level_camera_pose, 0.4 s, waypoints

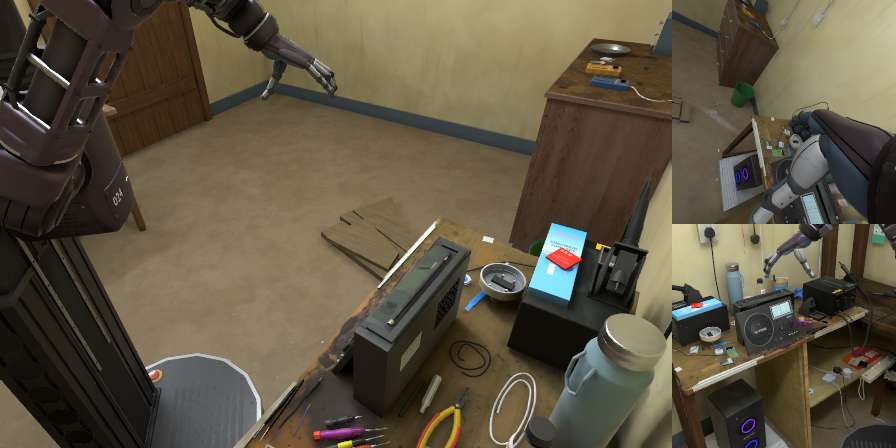R -78 285 774, 1 100 0, 99 -1 15, 81, tips 12 -23 96, 18 99 98, 3 100 99, -11 100 96, -24 94 81. Camera 1422, -2 60 80, 100 4 0
R480571444501600500599499515081t500500500i500500500m500500500r500500500l500500500

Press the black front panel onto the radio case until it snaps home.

R500581432503600500599497512081t500509505i500491506m500490506r500491505l500494504
